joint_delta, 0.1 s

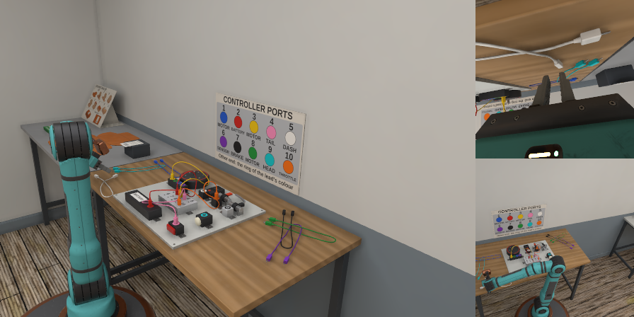R joints -68 -12 126 -54 64 99, 391 385 56, 75 -10 -66, 12 99 -1, 19. Base. Camera -463 -1189 725, 72 61 -33, 66 -75 3

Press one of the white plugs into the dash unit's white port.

R525450545492362383500 B500500500
